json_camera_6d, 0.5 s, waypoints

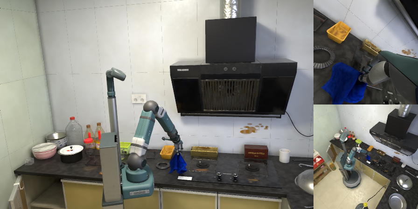R 173 382 2100, 4 97 23, 54 -22 81, 0, tips 16 36 125, 22 51 126, 4 50 125. Base. Camera 1041, -5 -97 -23
{"arm": {"position": [0.173, 0.382, 2.100], "rotation": [-0.838, -0.089, 0.539, 0.544, -0.217, 0.810], "gripper": 0.000, "thumb": [0.016, 0.036, 0.125], "index": [0.022, 0.051, 0.126], "middle": [0.004, 0.050, 0.125]}, "base": [0.000, 0.000, 0.000]}

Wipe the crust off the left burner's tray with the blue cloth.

{"arm": {"position": [0.310, 0.389, 2.105], "rotation": [-0.733, -0.122, 0.669, 0.678, -0.210, 0.705], "gripper": 0.000, "thumb": [0.019, 0.068, 0.110], "index": [0.018, 0.029, 0.115], "middle": [0.005, 0.041, 0.120]}, "base": [0.000, 0.000, 0.000]}
